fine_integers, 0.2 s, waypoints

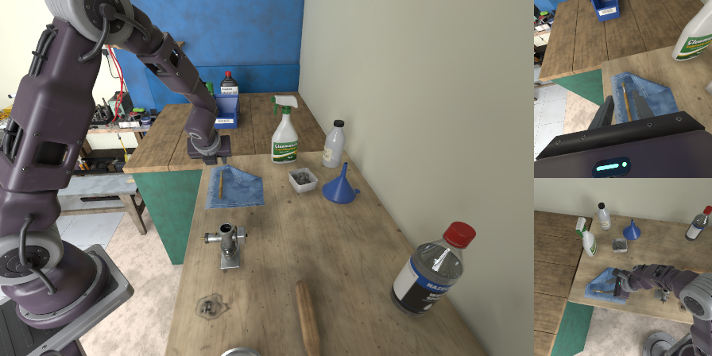R 553 116 128, 44 46 -77, 72 -69 0, 40. Camera 177 -405 539, 61 50 -61, 64 -77 0
55309,11553,12814,-25065,-10697,-9112,4003

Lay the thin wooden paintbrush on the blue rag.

done
